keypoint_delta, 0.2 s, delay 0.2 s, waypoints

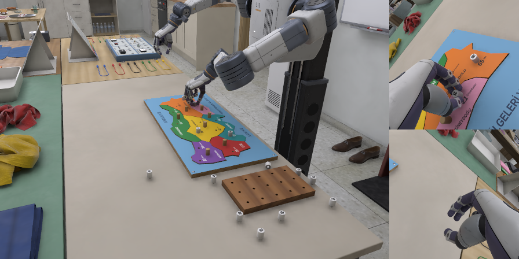R -154 380 1608, 0 100 0, -93 0 -35, 23, tips 15 28 124, 24 66 125, 6 66 125, -10 40 66, -21 40 59. L 6 516 1269, -2 100 1, 100 2 -5, 9, tips 15 -34 124, 24 -57 125, 6 -58 126, -10 -43 56, -22 -42 51. Base. Camera 549, 1 46 89, 100 -1 0

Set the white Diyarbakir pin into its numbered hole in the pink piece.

R500500500504499502496499499t500500500i500500500m500501500r500501500l500500500 L500493500514501499486500501t500508500i500490500m500492499r500502504l500501501 B500500501
